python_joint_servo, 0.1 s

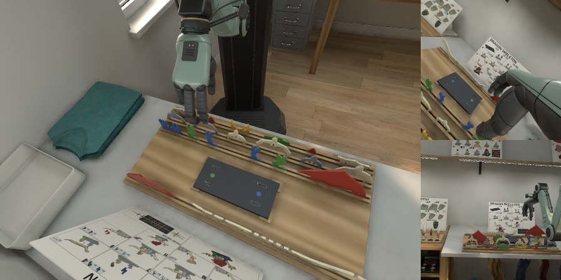R joints 12 11 127 2 -100 -2, 574 -80 248, 3 -1 -100, 99 -16 3, 80, tips 20 3 149, 30 101 150, 8 104 150, -13 48 80. Torso joints 720. Base. Camera 936 26 656, -52 -17 -84, -10 99 -14
arm.servo_j([0.210, 0.198, 2.223, 0.029, -1.745, -0.033])
arm.gripper.move(0.080)
arm.move_thumb(0.020, 0.003, 0.149)
arm.move_index(0.030, 0.101, 0.150)
arm.move_middle(0.008, 0.104, 0.150)
arm.move_ring(-0.013, 0.048, 0.080)
torso.move(0.720)
base.move(0.000, 0.000, 0.000)

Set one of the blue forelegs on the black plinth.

arm.servo_j([0.201, 0.150, 2.212, -0.014, -1.675, 0.006])
arm.gripper.move(0.064)
arm.move_thumb(0.020, 0.011, 0.149)
arm.move_index(0.030, 0.090, 0.150)
arm.move_middle(0.008, 0.093, 0.150)
arm.move_ring(-0.013, 0.048, 0.081)
